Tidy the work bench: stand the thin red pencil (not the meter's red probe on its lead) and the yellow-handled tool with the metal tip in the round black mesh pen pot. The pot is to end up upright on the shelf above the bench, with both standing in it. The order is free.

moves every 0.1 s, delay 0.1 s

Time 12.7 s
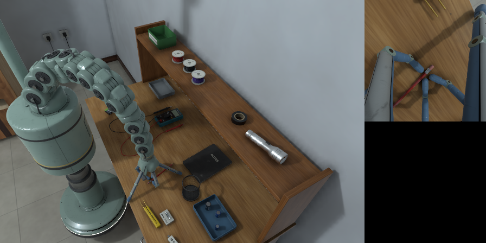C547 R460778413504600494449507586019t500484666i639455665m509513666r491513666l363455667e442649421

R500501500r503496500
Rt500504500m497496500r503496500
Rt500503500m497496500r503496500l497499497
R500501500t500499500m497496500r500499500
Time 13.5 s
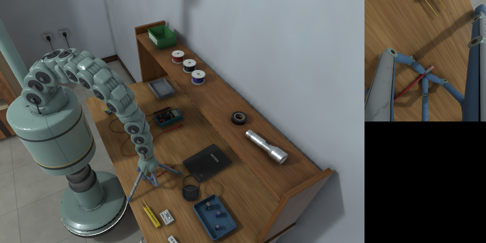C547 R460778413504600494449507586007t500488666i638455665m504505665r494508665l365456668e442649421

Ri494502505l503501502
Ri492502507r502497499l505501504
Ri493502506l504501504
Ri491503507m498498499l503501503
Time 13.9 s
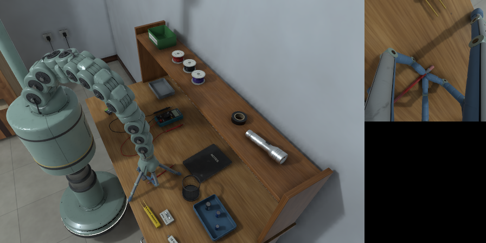C547 R460778413504600494449507586005t500490665i634456669m504505665r494508665l368457671e442649421

Ri492503506l503501503
Rt500503499i492503506
R499497500i491503507
R499488500i491503507l505502504
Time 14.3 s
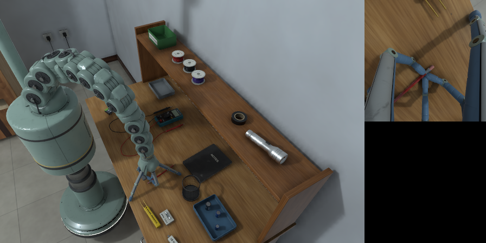C547 R460778413504600494449507586005t500490665i632457671m504505666r495508665l368457671e442649421

R501475500499499500500i491503507
R504461500497497499500i493502504l504501503
R506456499493493499500l504501503
R505460499489489500500
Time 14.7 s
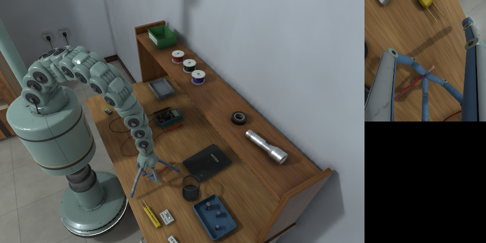C547 R461768413505600491447510584005t500490665i621461679m504505666r494508666l373459676e441639422

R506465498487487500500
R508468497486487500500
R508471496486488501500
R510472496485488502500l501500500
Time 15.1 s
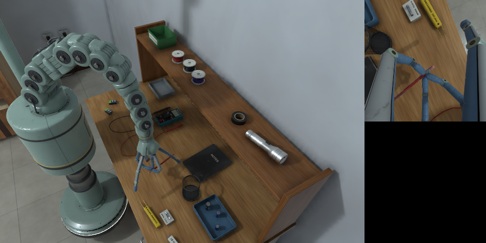C547 R463752411509596475434525571005t500490665i618462680m504505666r494508666l376460678e441626437

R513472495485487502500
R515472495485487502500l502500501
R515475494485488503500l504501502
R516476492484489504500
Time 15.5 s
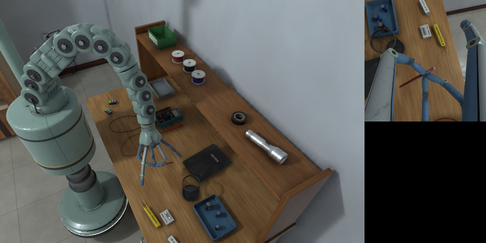C547 R469739408513589457422536551005t500490665i618462680m504506666r495507665l378460678e440621453

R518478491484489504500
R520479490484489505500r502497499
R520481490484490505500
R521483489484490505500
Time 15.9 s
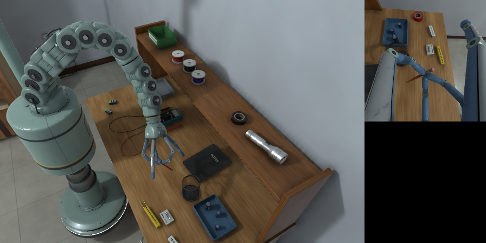C547 R476729403516579441413540528005t500491665i618462680m504506666r495507665l382462681e441621462

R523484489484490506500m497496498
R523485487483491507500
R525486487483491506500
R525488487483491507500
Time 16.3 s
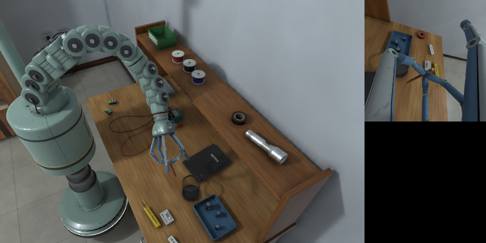C547 R486721397519565427407535507004t500491665i618462680m504506666r495507666l382462681e444626466

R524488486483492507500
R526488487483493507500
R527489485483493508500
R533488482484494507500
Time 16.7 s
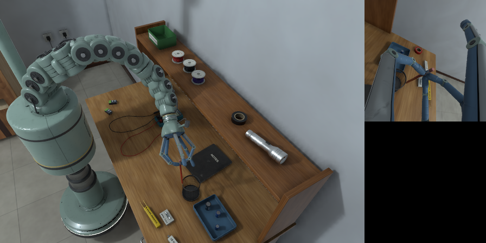C547 R497715391521549415403524489004t500490665i618462680m504506666r495507666l382462681e449635466

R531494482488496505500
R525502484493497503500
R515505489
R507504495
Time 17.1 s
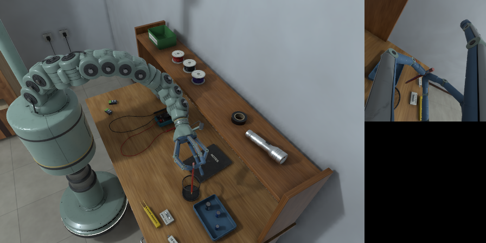C547 R509711383522536409403513481004t500490665i618462680m504506666r495507666l382462680e455646460

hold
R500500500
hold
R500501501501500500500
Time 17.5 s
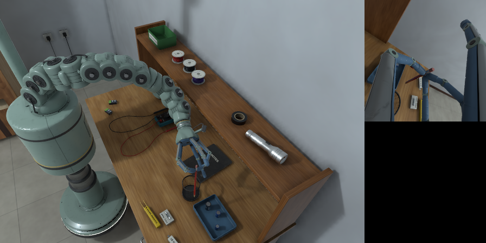C547 R511712382524535409403513480004t500490665i618462680m504506666r495507666l382462680e455648458

R499505505505500501500
R498510508511500503500
R498515507516501504500
R499519504517501504500
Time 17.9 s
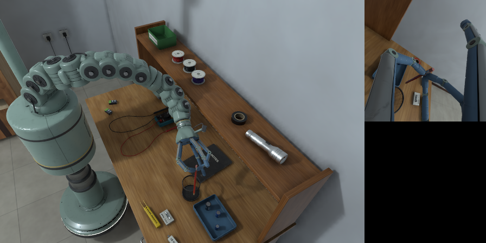C547 R511715384523542412403512480004t500490665i618462680m504506666r495507666l382462680e455645458

R500526503514501503500
R499531503509500502500
R500536503504500501500
R499535502t500502499m498497498r501498499
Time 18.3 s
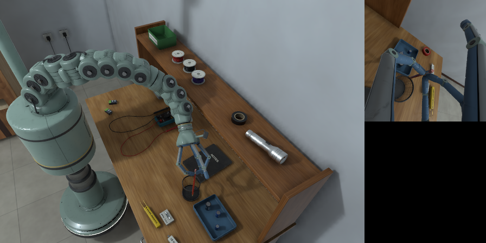C547 R510726386519559422402511484004t500490665i618462680m504506667r495507666l382462680e457644454

R500528502t500501500m499499500r500499500
R500518502t500499500m500501500r500501500
R500510501m501501500r499501500
Rt500498499m501502499r499502499
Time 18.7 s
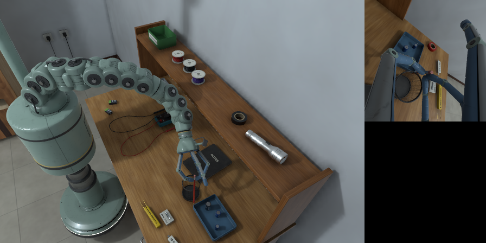C547 R510738387519560422402511485006t500490666i618462680m504506667r495507666l382462680e458655453

Rt500495500i506498496m504505499r498503499l494498496
Rt500496500i512496492r498503499l488496491
Rt500498500i515495489l486496490
Ri511496491l489496491
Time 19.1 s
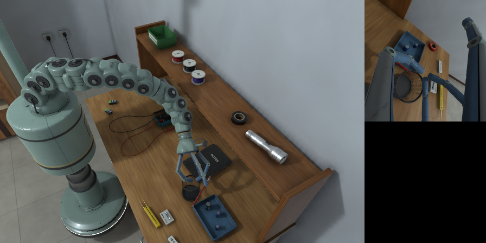C547 R510739387519560422402511485015t500486665i624460677m508511666r492510665l376460677e458655453

Ri508498494l492497494
Ri505498496l495498496
Rl497499498
hold
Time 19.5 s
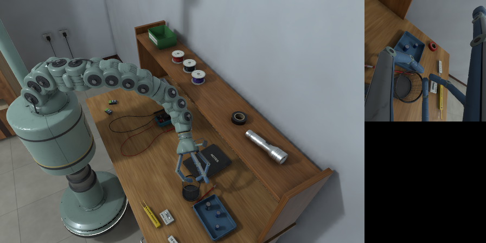C547 R510739387519560422402511484016t500486665i638455666m508512666r492511665l362455666e458655453

R498496502
R494488505
R490480508
R486475510
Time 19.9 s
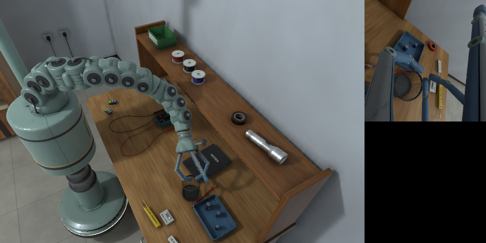C547 R509737388519560422402511484016t500486665i638455666m508512666r492511665l362455666e458652454

R485476508501501500500
R487481505502503498500
R491488502502503498500
hold
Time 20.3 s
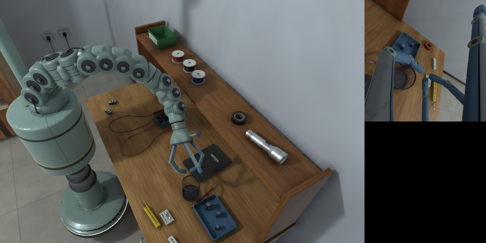C547 R503727391520560423402513485016t500486665i638455666m508512666r492511665l362455666e454640458

hold
hold
hold
Rt500500501r500501501
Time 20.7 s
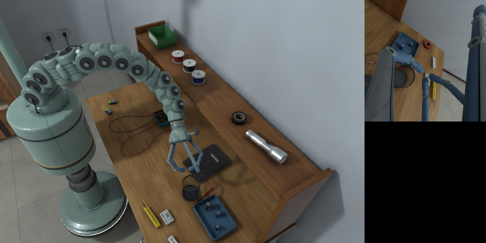C547 R502726391519561423402514487016t500486665i638455666m508512666r492511665l362455666e454639459

Rt500491510i494502505m506508509r494508510l506502505
Rt500465524i481506514m521529523r479529524l519506514
Rt500438526i468511521m535549526r465549526l533511521
Rt500431514i466511519m541557514r459557514l534511519
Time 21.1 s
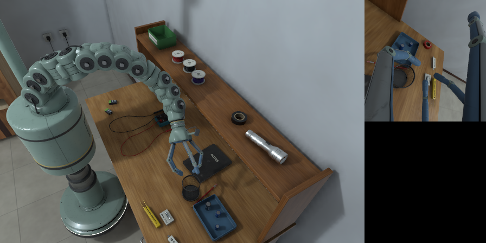C547 R502726391519561423402514487063t500462685i625459676m522531684r478530685l375459676e454639459

Ri476508512m526536503r474536503l524508512
Rt500477497m515520497r485520497
hold
hold
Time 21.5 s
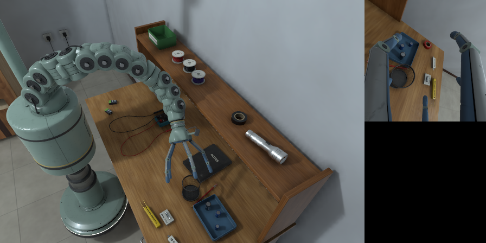C547 R502726391519561423402514487182t500402692i596469692m557579692r443579692l404469692e454639459

hold
R493503493502501499500t500508500i496501500m498497500r502497500l504501500
R486506486504503498500t500513500i491503500m494492500r506492500l509503500
R482507482507506496500t500512500i490503500m493490500r507491500l510503500
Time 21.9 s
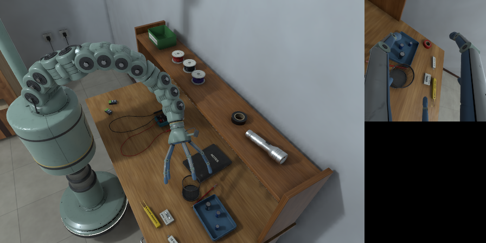C547 R501727390519562424402515488181t500405692i593470692m557579692r443579692l407470692e453638458

R483507483509508494500t500508500i490503500m493491500r506491500l510503500
R484507483511509493500t500505500i490503500m493491500r506491500l510503500
R483508483511510493500t500504500i490503500m493491500r507491500l510503500
R484508483511510493500t500505500i490503500m493491500r506491500l510503500
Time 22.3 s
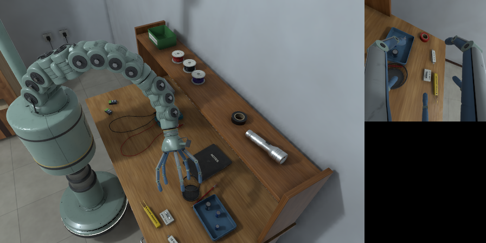C547 R493731383516570431403524502152t500417692i579474692m548566692r452566692l421474692e451634449

R485507483511510493500t500506500i490503500m493491500r507491500l510503500
R485507482511511494500t500507500i490503500m493491500r507491500l510503500
R485508483511511494500t500508500i490503500m493491500r507491500l510503500
R485509484511511495500t500509500i490503500m493491500r507491500l510503500
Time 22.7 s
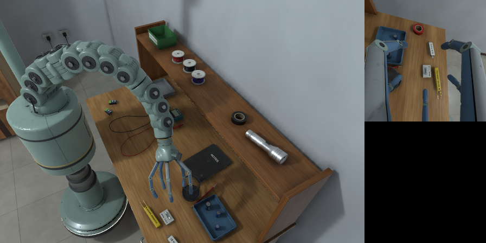C547 R487735376513579440408532521127t500425692i566478692m539554692r461554692l434479692e449630438

R484509483511512495500t500509500i490503500m493490500r507491500l510503500
R485511484511512495500t500509500i489503500m493490500r507491500l510503500
R485511484510512496500t500509500i489504500m493490500r507490500l511504500
R485511484510512496500t500510500i489504500m493490500r507490500l511504500
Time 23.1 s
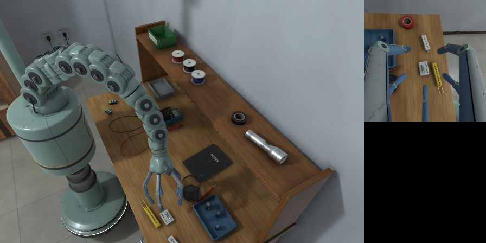C547 R480740370510587451416533542100t500437692i553483692m530542692r469543692l446483692e445629424

R486511484510512496500t500510500i489504500m494492500r507490500l511504500
R486511485510513497500t500510500i489503500m497496500r503496500l511503500
R486513485509513498500t500512500i495502500m498497500r502497500l505502500
R487514485509513498500t500512500i496501500l504501500
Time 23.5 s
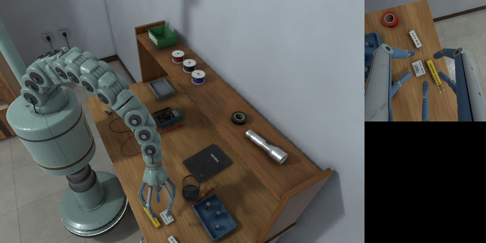C547 R473745364506593463427529562076t500450692i540487692m524533692r476533692l460487692e440631411

R487517485509513498500t500502499i494502499m496495499r504495499l506502499
R485524485507510499500t500503499i491503498m495493498r505493498l509503498
R486529484504507499500i499500500m500499500r501499500l501500500
R489528490t500508499i496501499m498497499r502497499l504501499
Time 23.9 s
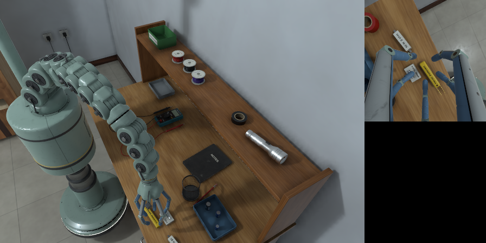C547 R467754358503597474439522576061t500457691i532489691m520527690r480528690l468489691e438638402

R494522494t500503501i505498501m503505501r497504501l495498501
R499511498
hold
hold
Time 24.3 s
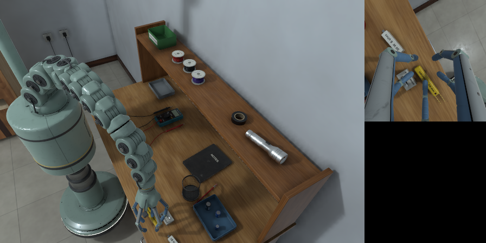C547 R465761356503597474440522577064t500461692i536488692m522531691r478531691l463488692e438646399

hold
hold
R500506500500501500500
R500511500
R499511500
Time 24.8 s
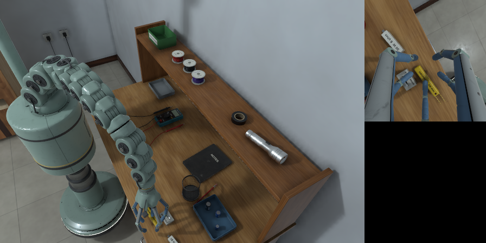C547 R465762356503597474440522577065t500461692i537488692m523532691r477531691l463488692e438646400

R499508501
R497504503
R494503507
R490502512r497504502
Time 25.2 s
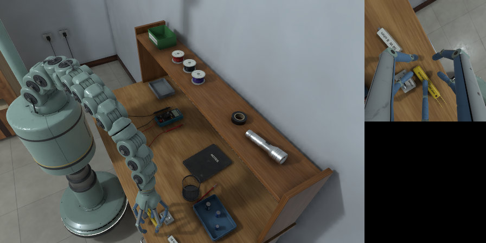C547 R465765357503597475441522577063t500461692i537488692m523532691r479529690l463488692e438649400

R487502516
R484502521r496506502
R483502523r494508502
R486502521r493509503
